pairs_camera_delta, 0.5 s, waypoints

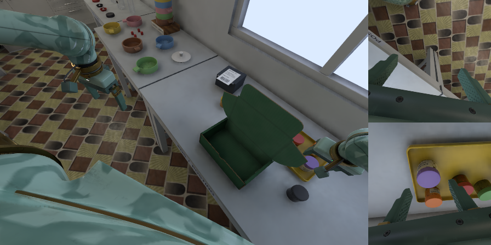R 465 129 532, 23 34 91, -71 -58 40, 67. L -254 -74 520, 0 57 82, -90 -36 25, 110. Base. Camera 602, 0 -57 -82

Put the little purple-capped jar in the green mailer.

R: position x=+12 y=+22 z=+49 | L: position x=+0 y=+0 z=+0 | base forward=+0 left=+0 turn_left=+0.0
